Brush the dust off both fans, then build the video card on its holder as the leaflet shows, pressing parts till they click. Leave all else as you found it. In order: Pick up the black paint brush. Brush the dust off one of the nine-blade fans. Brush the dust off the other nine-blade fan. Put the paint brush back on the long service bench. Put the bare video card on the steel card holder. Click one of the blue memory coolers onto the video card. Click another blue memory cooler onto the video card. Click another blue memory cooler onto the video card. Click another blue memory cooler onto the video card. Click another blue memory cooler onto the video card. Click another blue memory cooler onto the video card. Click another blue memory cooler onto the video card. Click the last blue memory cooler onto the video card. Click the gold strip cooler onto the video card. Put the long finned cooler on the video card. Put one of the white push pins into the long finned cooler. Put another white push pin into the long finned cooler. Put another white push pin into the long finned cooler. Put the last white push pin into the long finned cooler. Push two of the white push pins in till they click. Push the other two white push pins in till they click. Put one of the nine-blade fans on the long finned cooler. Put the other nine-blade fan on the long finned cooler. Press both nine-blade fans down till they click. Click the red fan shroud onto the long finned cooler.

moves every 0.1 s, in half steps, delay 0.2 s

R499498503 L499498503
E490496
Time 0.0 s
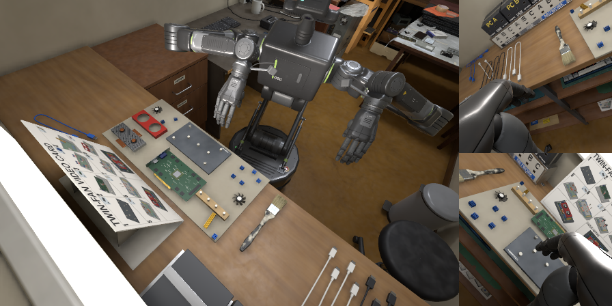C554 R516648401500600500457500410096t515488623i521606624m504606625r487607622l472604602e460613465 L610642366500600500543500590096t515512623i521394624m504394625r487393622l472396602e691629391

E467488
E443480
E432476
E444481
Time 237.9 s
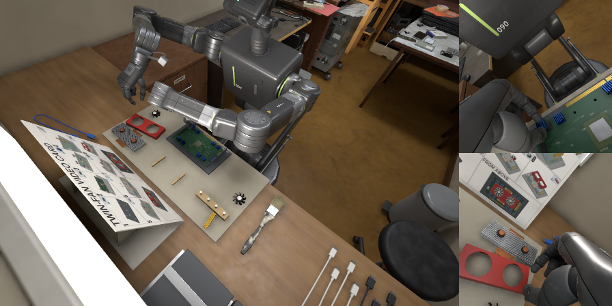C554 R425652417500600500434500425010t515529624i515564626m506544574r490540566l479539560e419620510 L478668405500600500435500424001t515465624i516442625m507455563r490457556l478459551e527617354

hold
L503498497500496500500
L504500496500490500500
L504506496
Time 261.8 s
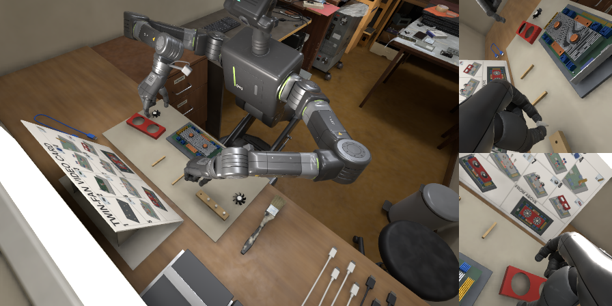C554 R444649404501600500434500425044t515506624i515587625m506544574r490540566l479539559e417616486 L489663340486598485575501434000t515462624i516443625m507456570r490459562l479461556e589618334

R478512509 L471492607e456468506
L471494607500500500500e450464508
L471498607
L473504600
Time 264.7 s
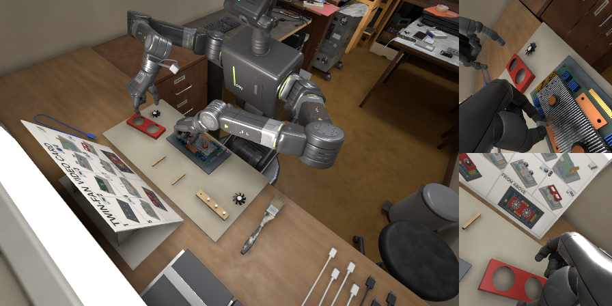C554 R436652408501600499434500425044t515506624i515587625m506544574r490540566l479539560e417620496 L476666381487598484576500435000t515462624i516443625m507456570r490459562l479461556e568606337

hold
L504504502
hold
hold
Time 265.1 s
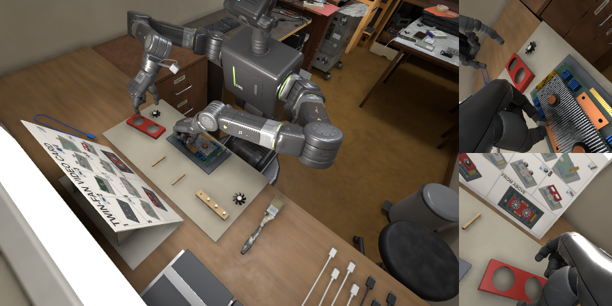C554 R436652408501600499434500425044t515506624i515587625m506544574r490540566l479539560e417619496 L475667381487598484576500435000t515462624i516443625m507456570r490459562l479461556e567607337

hold
Lt501495498i501504499r500500499l500499499
L501502499t501491497i502509498m500500498r500500498l500499498
L503508500t501489497i502510497m500500497r500500497
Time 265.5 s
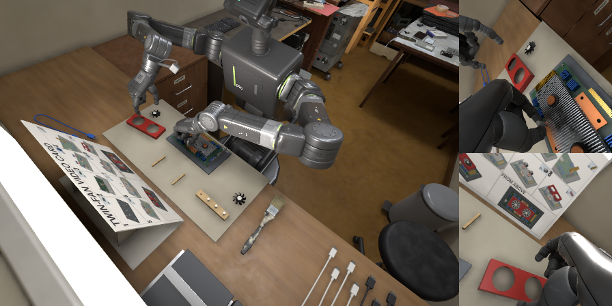C554 R436652408501600499434500425044t515506624i515587625m506544574r490540566l479539560e417619496 L475667381486598484576500435000t515462624i516443625m507456570r490459562l479461556e567607337

L503512500t501490497i502511496m500500497l500500498
L503514500m500500497r500499497l500499498
R503498500 L503514500t501492497i501508497r500500498
L503510500t501497499i500502499m500500501r500500501l500500501
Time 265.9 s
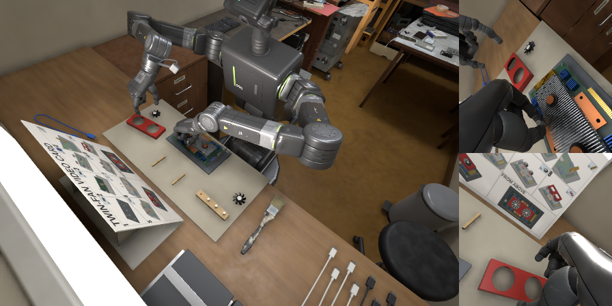C554 R436652408501600499434500425044t515506624i515587625m506544574r490540566l479539560e417619496 L475668381486598485576500435000t515461624i517443625m507456567r490459560l479460554e567607337

L503504500t501500500i500499500
L503498500t501501500i500498500
L503492500t501502500i500498500
L503484500t501503500i500498500
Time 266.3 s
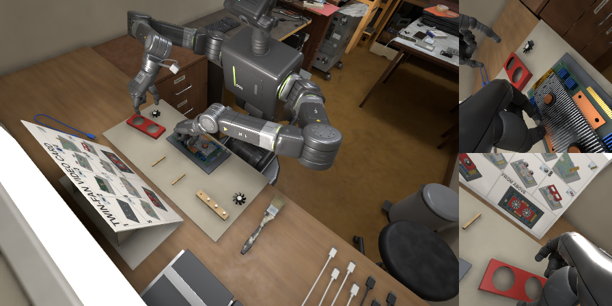C554 R436652408501600499434500425044t515506624i515587625m506544574r490540566l479539560e417620496 L475669381486598484576500435000t514461624i517443625m507456566r490459559l478459554e567608337

L503476500t501504500i500497500
L501472501t500503500i500498500
L503468500t500503500i499499500m500500502r500500502l501501502
L506462492l501502503
